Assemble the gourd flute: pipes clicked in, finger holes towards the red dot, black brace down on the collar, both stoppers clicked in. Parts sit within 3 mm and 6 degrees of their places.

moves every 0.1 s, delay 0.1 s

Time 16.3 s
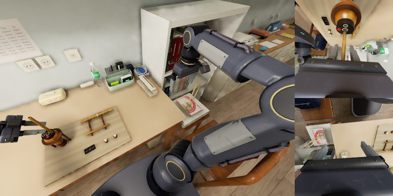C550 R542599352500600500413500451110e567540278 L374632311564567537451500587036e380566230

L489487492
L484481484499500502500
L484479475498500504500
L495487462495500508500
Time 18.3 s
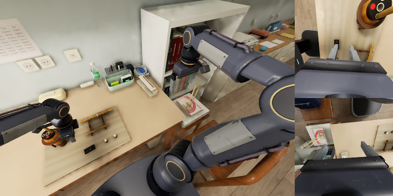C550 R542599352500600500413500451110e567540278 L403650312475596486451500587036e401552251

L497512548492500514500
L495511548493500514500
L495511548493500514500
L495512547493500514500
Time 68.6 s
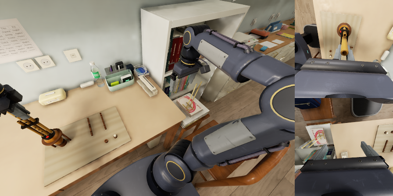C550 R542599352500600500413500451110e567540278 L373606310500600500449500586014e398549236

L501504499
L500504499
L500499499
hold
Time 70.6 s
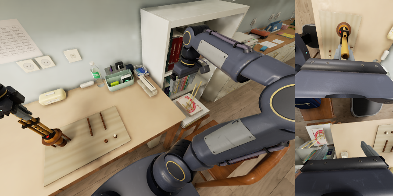C550 R542600352500600500413500451110e567540278 L373607311500600501449499586014e397549236

L499500498
hold
hold
hold
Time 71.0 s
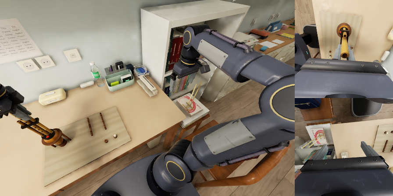C550 R542599352500600500413500451110e567540278 L373607310500600500449500586030e398549236

hold
hold
hold
L508496504
L517492508
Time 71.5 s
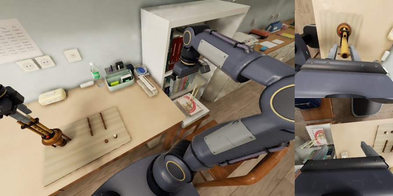C550 R542599352500600500413500451110e567540278 L374607311500600500449500586041e398549236

L530490513
L539490514
L548497510
L553505505500501499500
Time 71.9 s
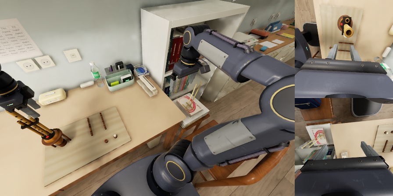C550 R542599352500600500413500451110e567540278 L387604316499600500449500586041e401547239

L553512502
L551517502
L548525501
L543532500500500500497
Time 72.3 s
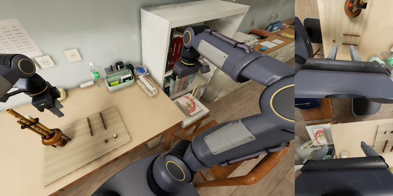C550 R542599352500600500413500451110e567540278 L412612318500600500450500586041e405545240

L537538500
L534543500
L531546500
L529547499e497510523
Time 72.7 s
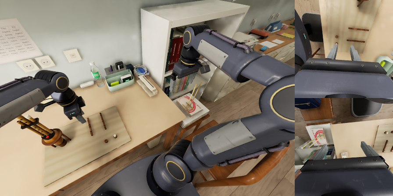C550 R542599352500600500413500451110e567540278 L425627318499600500450500586037e406547247

L528548499
L528547499
L527545500501501500500
L527547499
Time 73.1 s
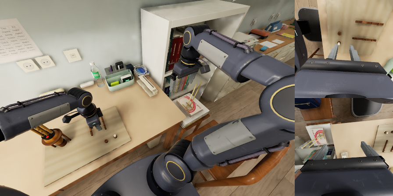C550 R542599352500600500413500451110e567540278 L439651319499600500450500587038e406552260

L524544499
L519538499
L514530499
L508518499
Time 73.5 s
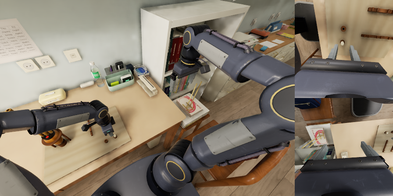C550 R542599352500600500413500451110e567540277 L447667318499600500450500587038e410559272

L503508499
hold
hold
hold
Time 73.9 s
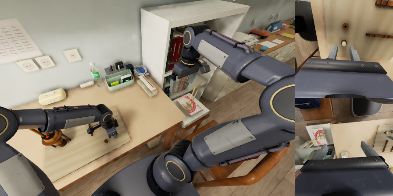C550 R542599352500600500413500451110e567540277 L448670319500600500450499587038e411560274

L500499499
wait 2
L500505499500500499500
L500511499
L499515499
L500516499
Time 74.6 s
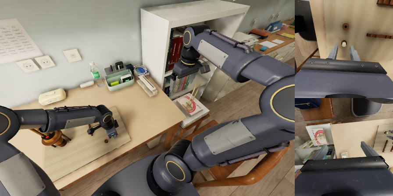C550 R542599352500600500413500451110e567540277 L448673319500600500450500587038e411562276

L500514499
L500509499
L499504499
hold
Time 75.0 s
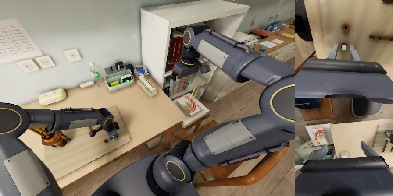C550 R542599352500600500413500451110e567540277 L448678319500600500450500587038e411564278

L500500499
L500500499500500500462
hold
hold
hold
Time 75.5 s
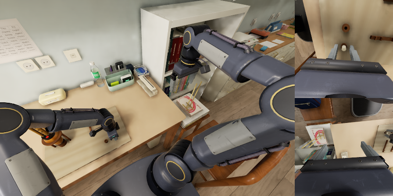C550 R542599352500600500413500451110e567540277 L448679319500600500450500587036e411564278

hold
hold
hold
hold
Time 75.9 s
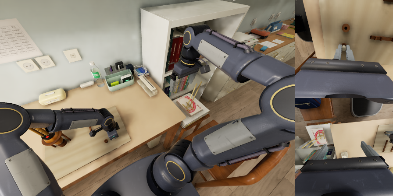C550 R542599352500600500413500451110e567540277 L448679319500600500450500587014e411564278

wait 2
L500490499
L499479498
L496466497
L492458494
